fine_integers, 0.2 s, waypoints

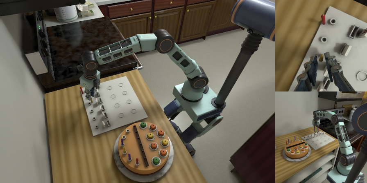R 648 -150 957, 14 -15 -98, -76 -65 -1, 20. Base. Camera 672 581 1759, -27 -61 -75, -92 39 1
64773,-14955,95685,27655,-12823,2907,2034,0,0,0

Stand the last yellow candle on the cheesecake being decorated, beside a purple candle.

64779,-14947,95699,27656,-12811,2927,846,-12,-12,0
